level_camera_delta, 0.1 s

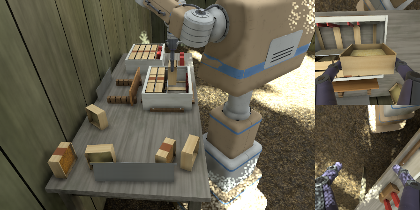R 443 492 1239, 0 100 0, -92 0 -40, 111, tips 0 -64 146, 0 64 146. L 63 477 1042, -1 100 -6, -8 -6 -99, 103, tips 0 61 146, 0 -58 147. Base. Camera 728, -2 58 81, 100 4 0

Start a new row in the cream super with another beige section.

R500500500500500500499t500500500i500500500 L499500500500500500485t500485501i500523500
